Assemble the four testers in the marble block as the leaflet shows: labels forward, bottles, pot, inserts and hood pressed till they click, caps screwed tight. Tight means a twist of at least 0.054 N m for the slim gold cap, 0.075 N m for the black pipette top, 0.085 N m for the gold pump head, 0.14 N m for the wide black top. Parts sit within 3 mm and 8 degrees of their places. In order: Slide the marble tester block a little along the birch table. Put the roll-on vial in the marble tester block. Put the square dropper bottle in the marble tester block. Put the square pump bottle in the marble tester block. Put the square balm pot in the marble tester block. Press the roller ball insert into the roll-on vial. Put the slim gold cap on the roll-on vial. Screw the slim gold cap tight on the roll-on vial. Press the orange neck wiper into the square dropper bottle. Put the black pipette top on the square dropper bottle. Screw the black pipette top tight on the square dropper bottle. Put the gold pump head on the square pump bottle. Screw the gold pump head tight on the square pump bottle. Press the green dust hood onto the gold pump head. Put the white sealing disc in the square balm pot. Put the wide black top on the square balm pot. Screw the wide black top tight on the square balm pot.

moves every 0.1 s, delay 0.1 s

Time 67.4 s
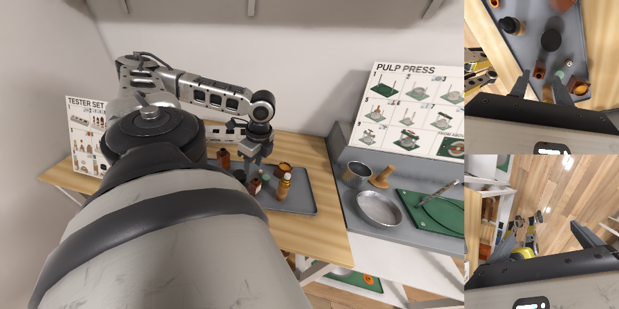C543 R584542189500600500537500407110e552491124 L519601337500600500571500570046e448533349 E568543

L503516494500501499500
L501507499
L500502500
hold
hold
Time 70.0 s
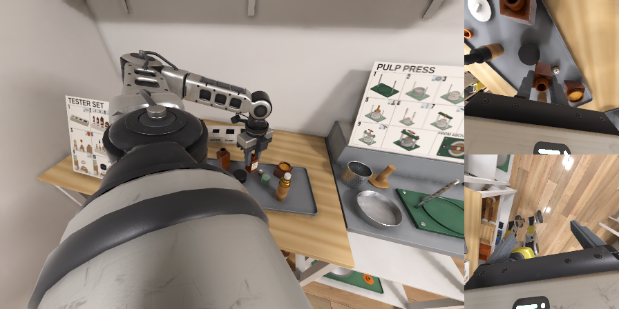C543 R584542189500600500537500407110e552491124 L518606356499600499584501553031e450532350 E568543

L486497558501514500500e499502500
L482497556501514500500e500501500
L479497554501514500500e501500501
L474497552500514500500e502500501
L469497550500514500500e502500501
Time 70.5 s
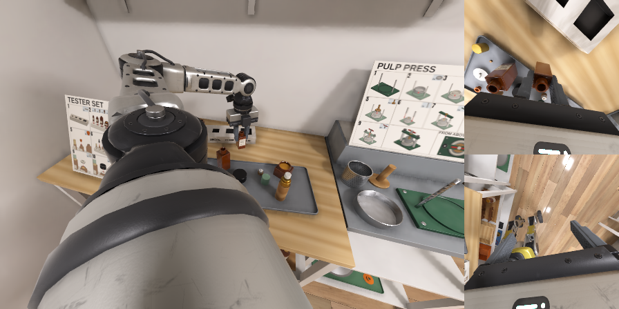C543 R584541189500600500537500407110e552491124 L509604387500600499595500530031e449532350 E568543

L465497547501514500500e503500501
L462497545501514500500e505500502
L461498543501514500500e510500504
L462500541501514500500e516501506
L469504533501511501500
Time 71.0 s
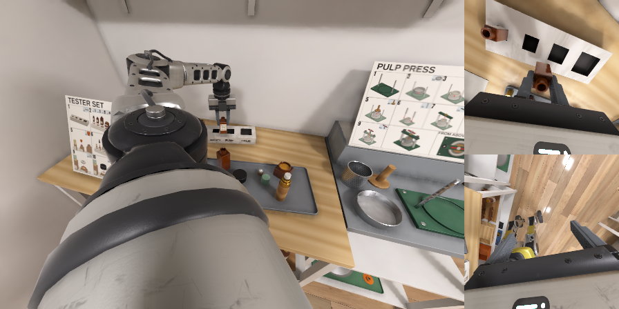C543 R584542189500600500537500407110e552491124 L489603412500600499600500504031e452533351 E568543

L479507523501507501500
L490505512
L497502503
L500501500
hold
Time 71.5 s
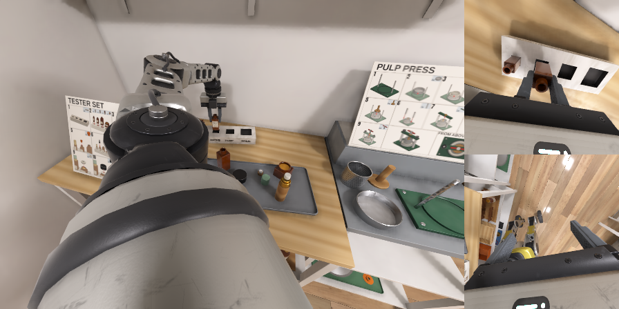C543 R584542189500600500537500407110e552491124 L481605421500600500600500495031e459534354 E568543

hold
hold
L499504500500501500500
L499509500
L499511500
L500510500
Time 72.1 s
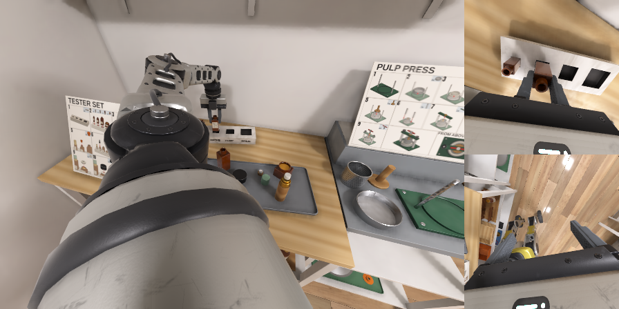C543 R584542189500600500537500407110e552491124 L481607421500600500600500494031e460534354 E568543

L500510500
L500511500
L500513500
L500513500
L500512501
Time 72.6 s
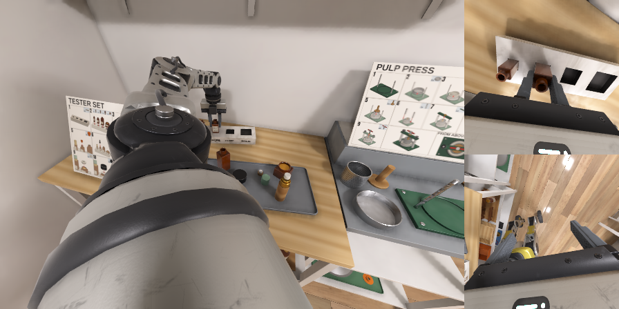C543 R584542189500600500537500407110e552491125 L481612421500600500600500495031e462536355 E568543

hold
L500504501
L500499501
L500498500
hold
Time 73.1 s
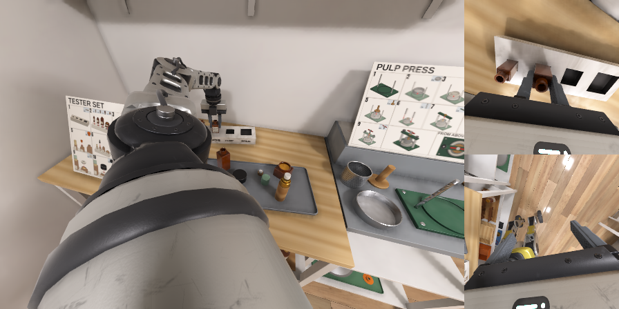C543 R584542189500600500537500407110e552491124 L481613420500600500600500495031e462536355 E568543

hold
L500498501500500500523
hold
hold
L500501499
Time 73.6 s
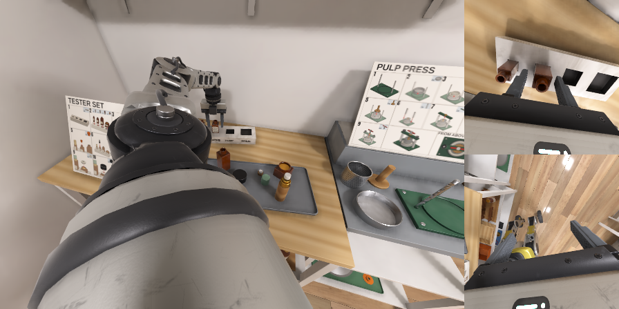C543 R584542189500600500537500407110e552491124 L481613421500600500600500495054e462536355 E568543

L500499499
L500487497
L502476491500498500500
L505474478500493500500
L508476466500489500500
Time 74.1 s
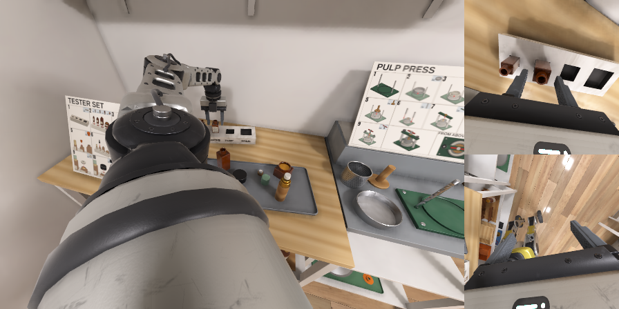C543 R584542189500600500537500407110e552491124 L481607419500600500600500496054e457534353 E568543

L510482456500487500500
L512491449500486500500
L514496445499485500500
L514497444499484500500e477496483
L513498444499484500500e480498484
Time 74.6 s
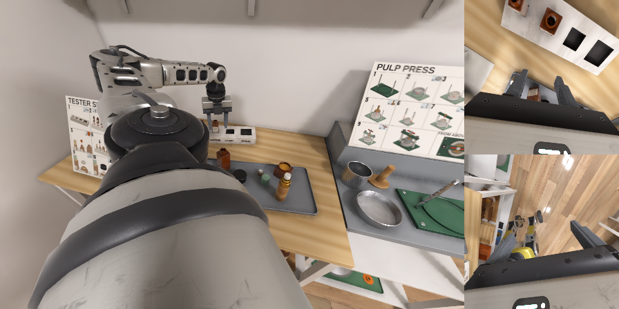C543 R584542189500600500537500407110e552491124 L487599394499600501598500520054e438529343 E568543

L513499444499485499500e484498486
L511503453499488499500
L508507466499492500500
L505507480498495500500
L502504493
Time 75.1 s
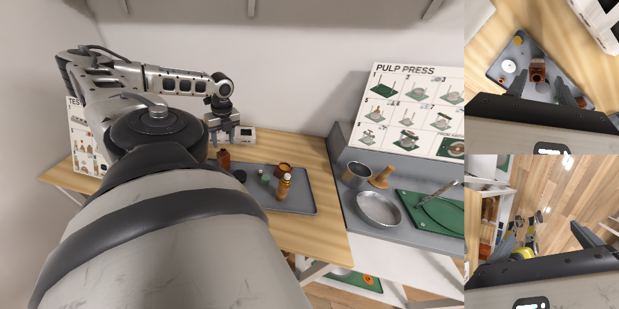C543 R584542189500600500537500407110e552491124 L493600368500600501590500543054e430528337 E568543

L500502499
hold
hold
L498502498500490500500
L496505497500482500500
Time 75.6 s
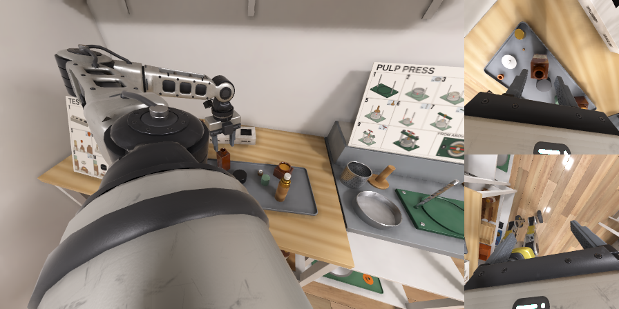C543 R584542189500600500537500407110e552491124 L493601366500600500590500545054e430527337 E568543

L497510498500487500500
L499516499
L500519500
L500519500
L500515500e503504503
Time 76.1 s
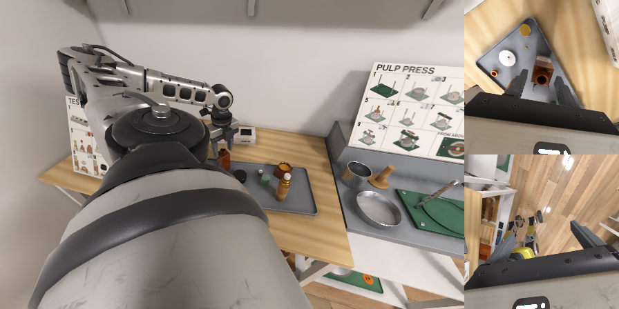C543 R584542189500600500537500407110e552491124 L492607366500600500580500560054e431527337 E568543

L500509500
L500504500
hold
hold
hold
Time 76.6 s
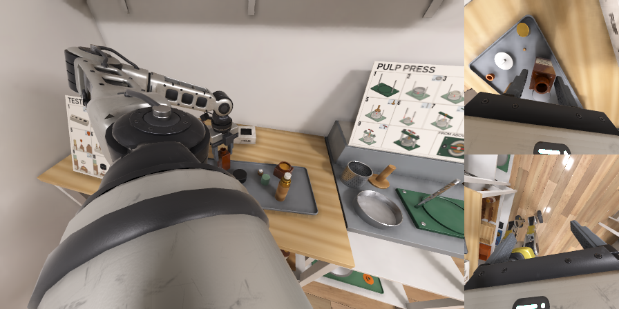C543 R584541189500600500537500407110e552491124 L492611366500600500580500559054e432527338 E568543

L500500500500500500460
L500500500500500500460
L500500500500500500460
L500500500500500500490
L500494501500497500490
L500485503500491500490
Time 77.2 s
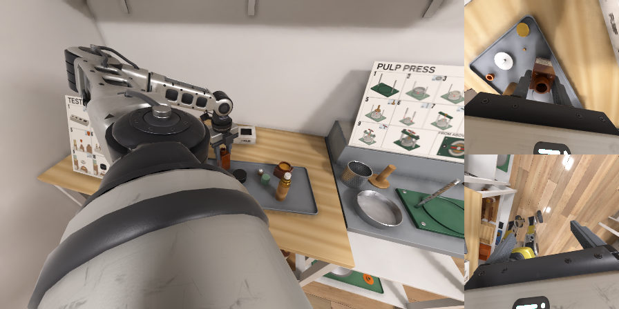C543 R584541189500600500537500407110e552491124 L492611366500600500580500559040e432527338 E568543

L502480511500480500500
L503481524500465500500
L504486533500455500500
L505491536500453500500e513508512
L505493537500453500500
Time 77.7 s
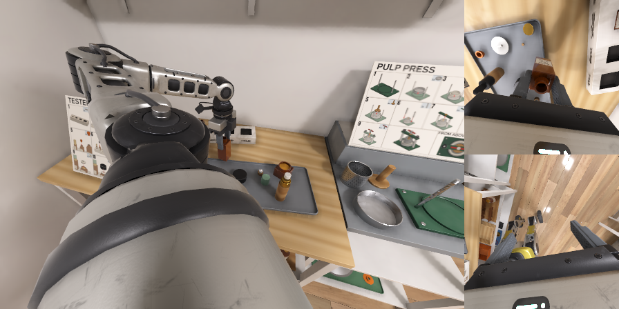C543 R584541189500600500537500407110e552491124 L493603375500600499542500591040e434527340 E568543

L504493537501452501500
L504494537501452501500
L505494537501452500500
L504494537500452500500
L504494537500453500500
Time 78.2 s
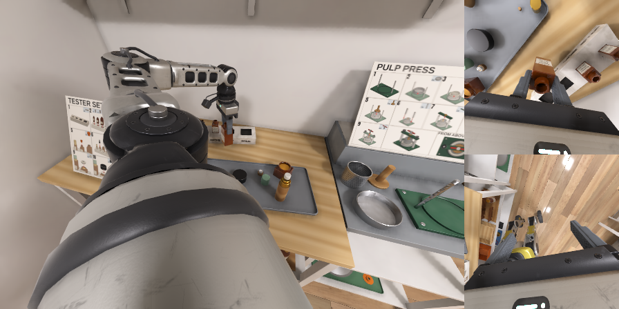C543 R584542189500600500537500407110e552491124 L496600396500600499453501588040e444531347 E568543

L505494537501453500500
L504495537501452501500
L503498532501459501500
L503502525501471500500
L502504516501484500500
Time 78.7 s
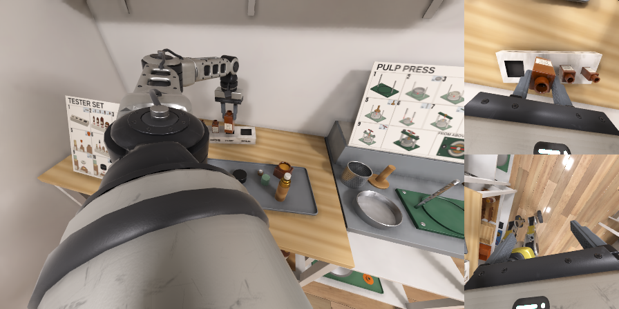C543 R584542189500600500537500407110e552491124 L498598415500600499402500520040e461533354 E568543

L501503507501494500500
hold
hold
hold
hold
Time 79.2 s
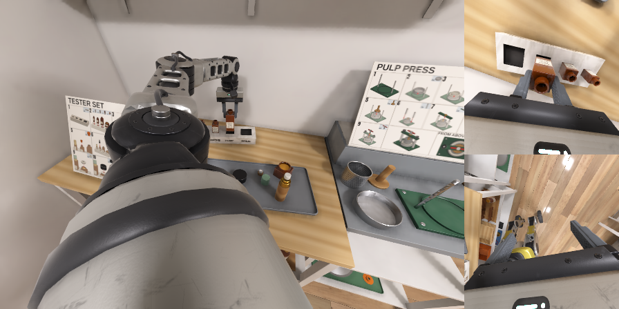C543 R584542189500600500537500407110e552491124 L499599420500600500400500505040e466535356 E568543

L499504499
L498509499
L498510500
L500510500
L500510500
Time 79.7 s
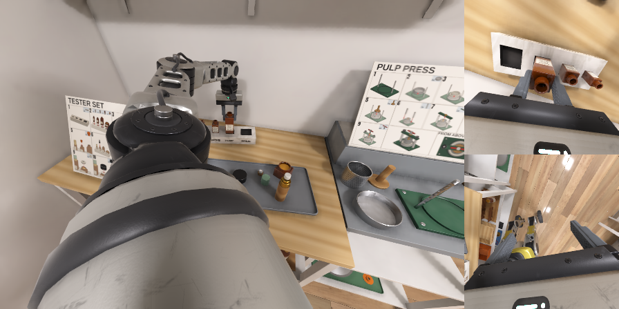C543 R584542189500600500537500407110e552491124 L498603419501600500400501506040e466535356 E568543

L499511500
L499512500
L499512500
L499512500
hold
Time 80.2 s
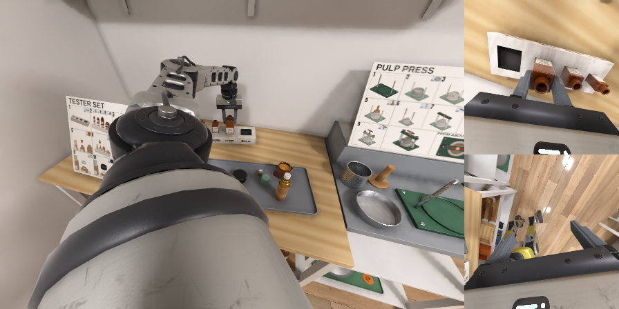C543 R584542189500600500537500407110e552491125 L499607420501600501400501506040e468536356 E568543

L499503500
L499499500
L499498499
hold
hold
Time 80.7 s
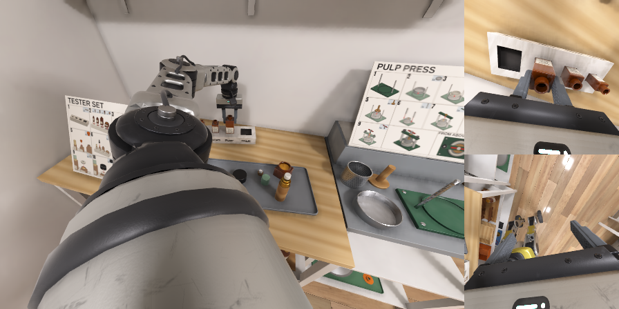C543 R584542189500600500537500407110e552491124 L499607419501600501400501506040e467536356 E568543

L499498500499500501528
hold
hold
L500500500
L500499500
L501488498
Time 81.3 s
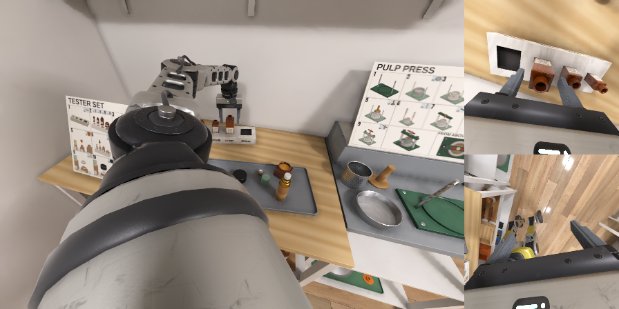C543 R584542189500600500537500407110e552491124 L498606420500600500400500506068e468536356 E568543

L504475496500501500500
L512469486500507500500
L520470476500515500500
L527484467500528500500
L532501462500539500500
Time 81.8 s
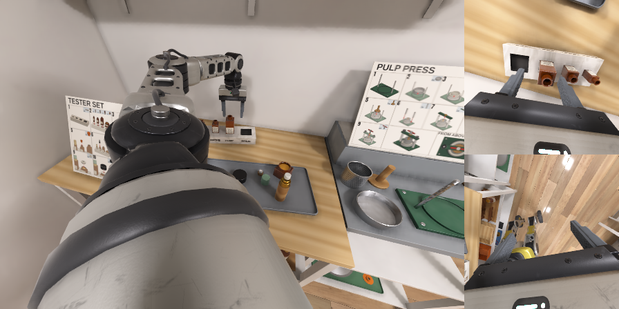C543 R584542189500600500537500407110e552491124 L503594413500600500401500517068e462533355 E568543

L534511460499544500500
L534513460499545500500
L534514460499545500500
L533513460499545500500
L533513460499544499500
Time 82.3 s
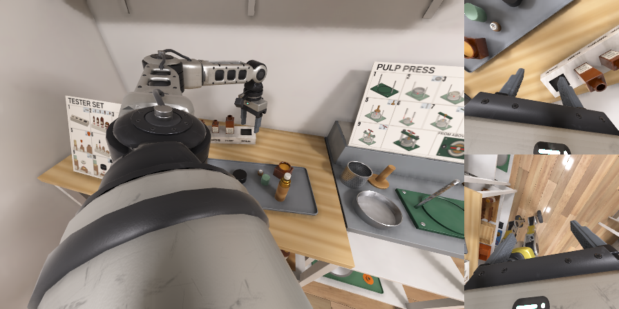C543 R584542189500600500537500407110e552491124 L521598392500600500445500583068e461533354 E568543

L534513460500544499500e516502505
Re501499499 L534514460500545500500e521501505
L534514460499544500500e524504505
L533514461499544500500e527506504
L531514462500542500500e529505503
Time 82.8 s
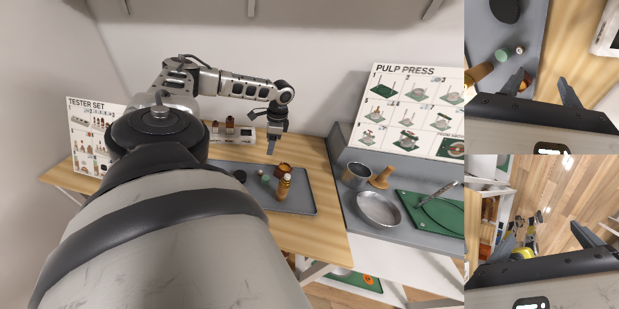C543 R584542189500600500537500407110e552491124 L540606369500600500527500596068e471535356 E568543

L525514470500533500500
L516514480500521500500
L507510491500510499500
L502504497
hold
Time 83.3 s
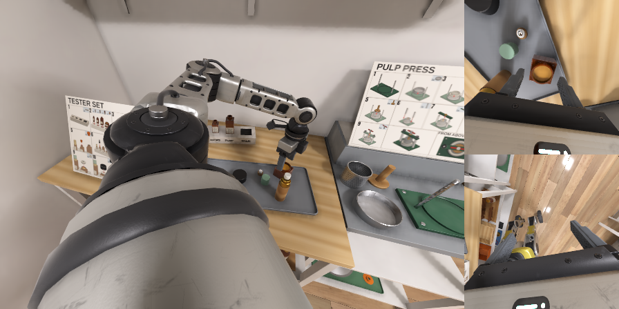C543 R584542189500600500537500407110e552491124 L551612355500600500572500569068e482538357 E568543

hold
L500500501
hold
hold
hold
L501509500500499501500
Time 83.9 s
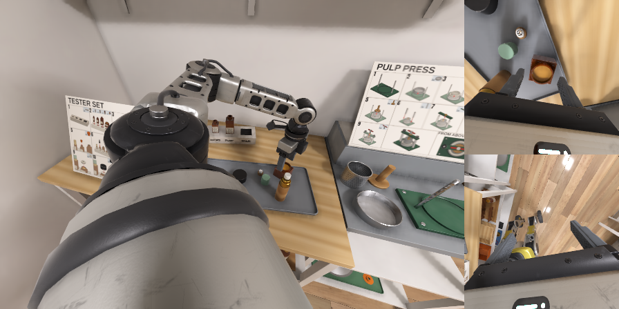C543 R584542189500600500537500407110e552491124 L551613355500600500572500569068e482538357 E568543

L502518500500498500500
L501521501500498500500
L500519501
L500514500
L500509500
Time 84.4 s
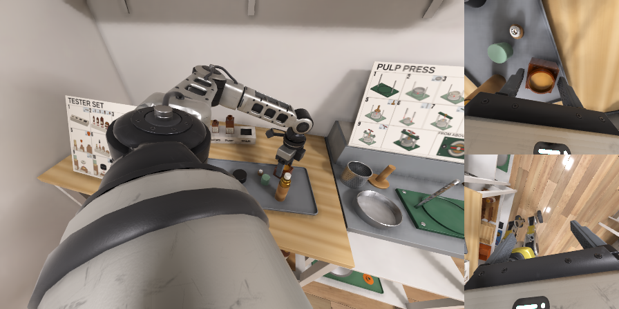C543 R584542189500600500537500407110e552491124 L552622356500600500570500571068e485540357 E568543

hold
hold
hold
L501500500500500500460
L500500500500500500460
L500500500500500500460
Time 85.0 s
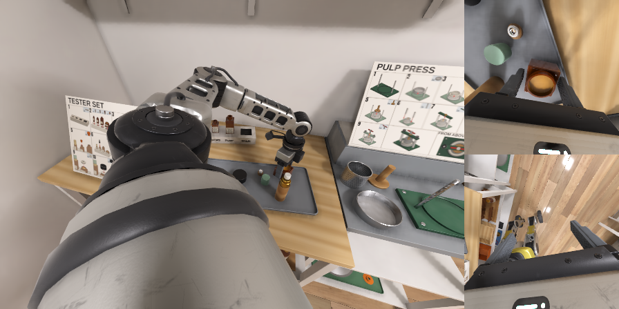C543 R584542189500600500537500407110e552491124 L552623356500600500570500571066e485541357 E568543

L500500500500500500490
L500495500500497500490
L499485502500492500490
L496480508500481500500
L491483517500465500500
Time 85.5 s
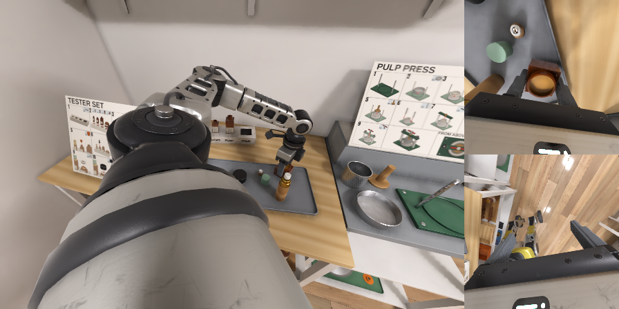C543 R584542189500600500537500407110e552491124 L552620356500600500566500575053e484540357 E568543

L487489524500455500500
L486492526500453500500
L486494526500453500500
L486496526500453500500
L486496527500453500500e492495500
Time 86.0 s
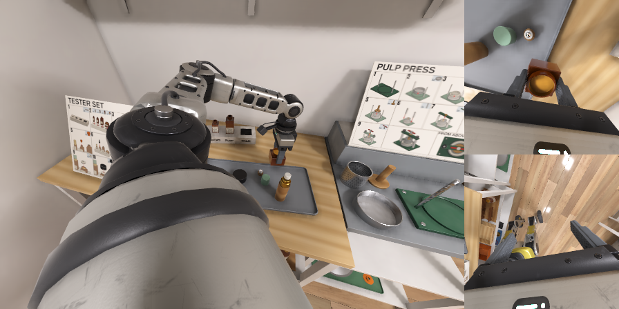C543 R584542189500600500537500407110e552491124 L545614368500600499493501600053e477538357 E568543

L486496527501453500500e494494500
L486496527501453500500
L485496526500453500500
L486496527500453500500
L486496527500453500500
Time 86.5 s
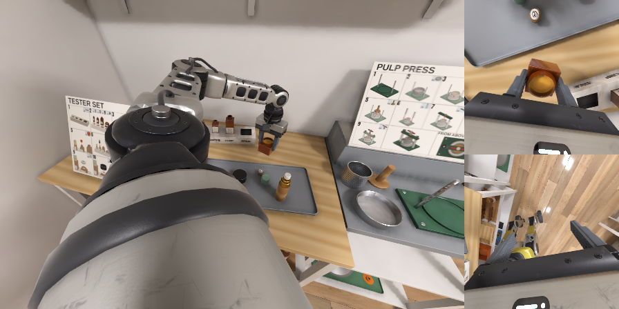C543 R584542189500600500537500407110e552491124 L537612383500600500417500555053e473537357 E568543

L486496526501453500500
L486496526501453500500
L486496527500453500500
L486496527500453500500
L486496526501453500500
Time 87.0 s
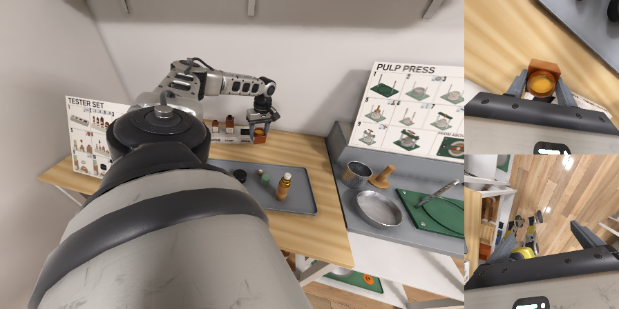C543 R584542189500600500537500407110e552491124 L530611398500600500405500468053e473537357 E568543

L486496526501453500500e509499502
L486497527500453500500e514499502
L486497527500453500500
L487500523501460500500
L490503518501472500500
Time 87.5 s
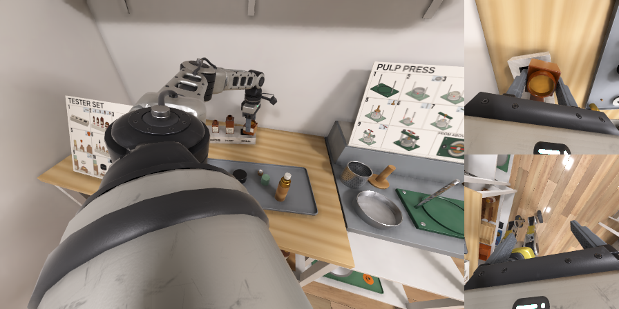C543 R584542189500600500537500407110e552491124 L522609413500600500467500406053e479538357 E568543

L494504512500484500500
L498503505
hold
hold
hold
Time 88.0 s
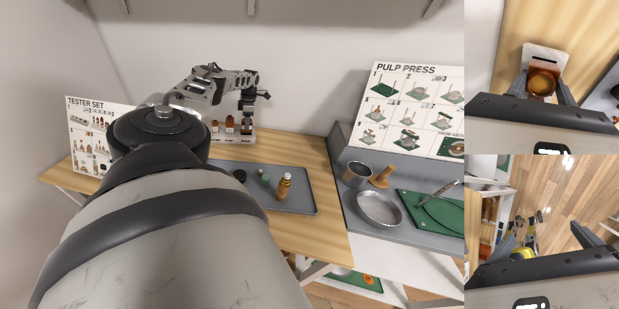C543 R584542189500600500537500407110e552491124 L519611419500600500494500400053e485540357 E568543

hold
L500504500500499500500
L499509499
L500511499
L501510500
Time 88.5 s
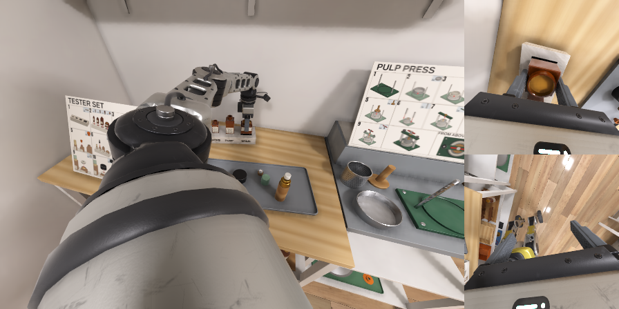C543 R584542189500600500537500407110e552491124 L519613418500600500495500400053e485541357 E568543

L501510500
L500510500
L500512500
L500513500
L500512500
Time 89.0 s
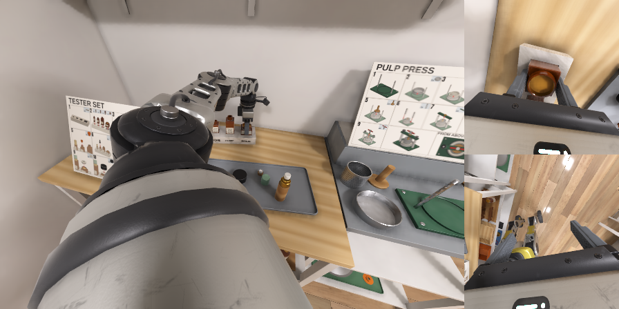C543 R584542189500600500537500407110e552491125 L519618419501600500495500400053e488544357 E568543

hold
L500503500
L500499500
L500498500
hold
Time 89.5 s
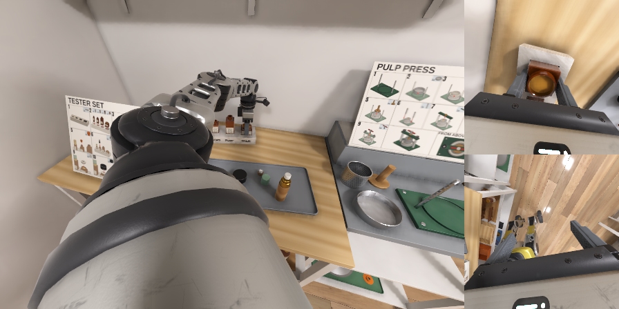C543 R584542189500600500537500407110e552491124 L519618418501600500495500400053e487544356 E568543

hold
L500499500500500501512
hold
hold
L499500500
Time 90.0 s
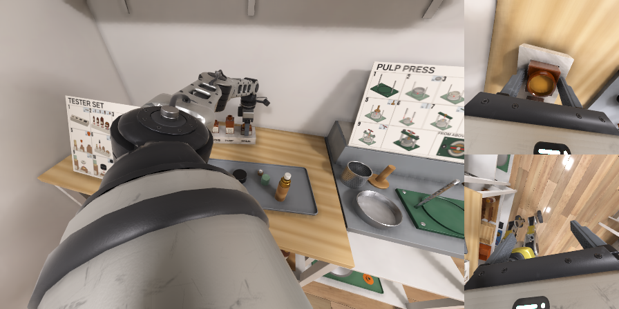C543 R584542189500600500537500407110e552491124 L519618418500600500495500400065e488544356 E568543

L500493499
L500481499
L501468495
L502458489
L503462478500505500500
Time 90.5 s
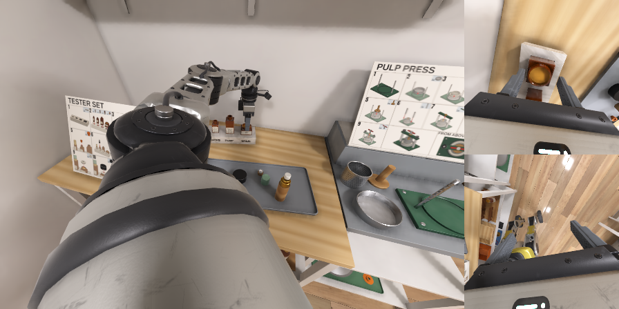C543 R584542189500600500537500407110e552491124 L519608417500600500495500400065e483540357 E568543

L506477464500514500500
L508494455499521500500
L508509451499525500500
L508518450499527500500
L509520451499527500500
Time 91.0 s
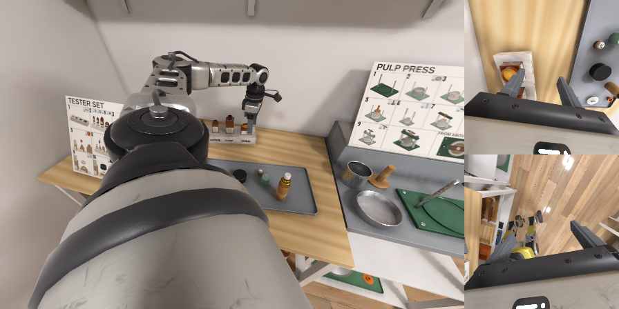C543 R584542189500600500537500407110e552491124 L523601395500600501463501407065e465534355 E568543

L509520451499527500500
L509520450499527500500
L509520451499526500500
L508521452499526500500
L507520458499522500500
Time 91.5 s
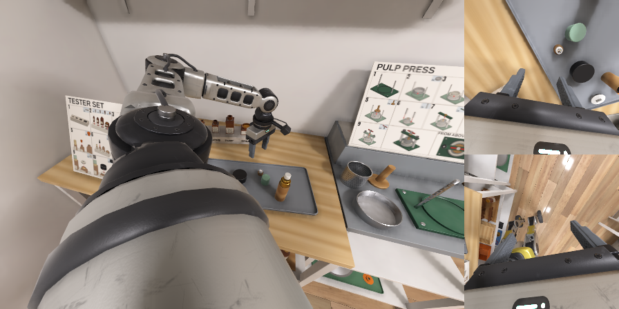C543 R584542189500600500537500407110e552491124 L527612368500600501422501438065e460534354 E568543

L505518470499515500500
L503513483500508500500
L501507493500503500500
hold
hold
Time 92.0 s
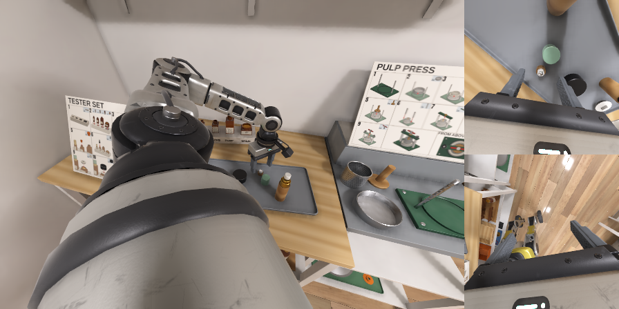C543 R584542189500600500537500407110e552491124 L529619357500600501411500455065e463536355 E568543

hold
L502508500500500500467
L503514499
L502513499
L500509500
hold
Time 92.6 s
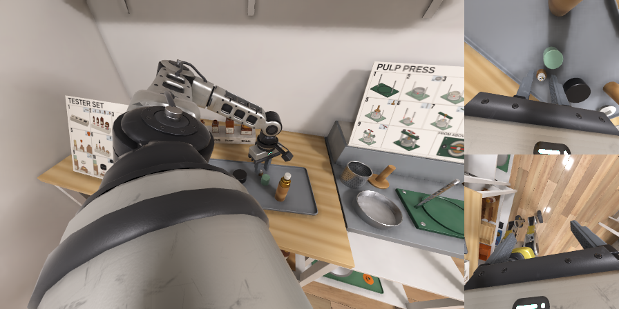C543 R584542189500600500537500407110e552491124 L530624356500600500411500455032e465537355 E568543

hold
hold
L500500500500500500468
hold
hold
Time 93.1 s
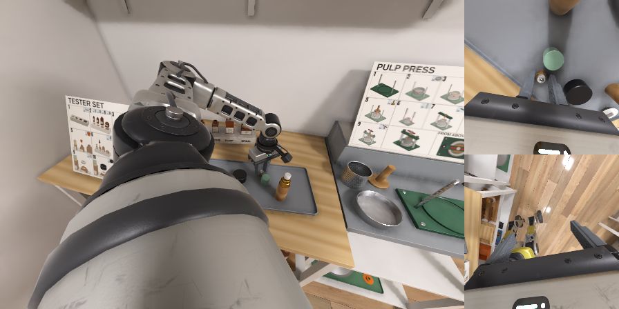C543 R584542189500600500537500407110e552491124 L530625356500600500411500455015e465538355 E568543

hold
L500493500500499500500
L499480501500498500500
L489474511500492500500
L475476525500484500500
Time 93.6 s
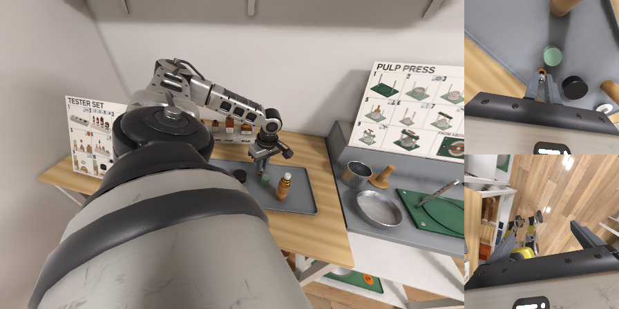C543 R584542189500600500537500407110e552491124 L529619357500600501412500452014e464536355 E568543

L465480534500479500500
L461485538500478500500
L460487539500478500500
L460488539500478500500
L460488539500478500500
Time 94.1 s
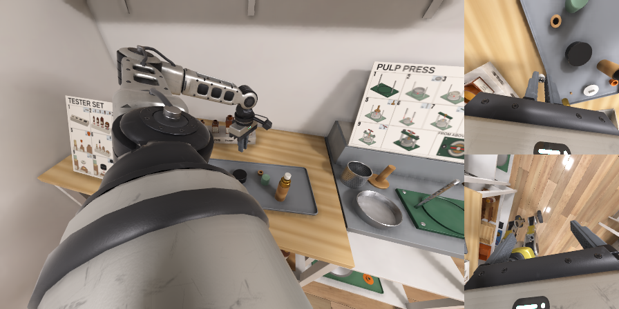C543 R584542189500600500537500407110e552491124 L509610377500600500438500422013e449530350 E568543

L461488539500478500500e487499493
L461488539500478501500
L461488539500478501500
L460488539501478500500
L460488538501478500500
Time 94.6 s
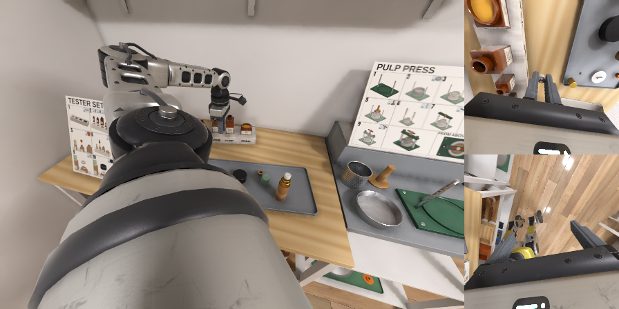C543 R584542189500600500537500407110e552491124 L488603399500600500476500403014e443528346 E568543

L460489539500478500500
L461490539500478501500
L466493534501481501500
L474499526501487501500
L484502516501493501500
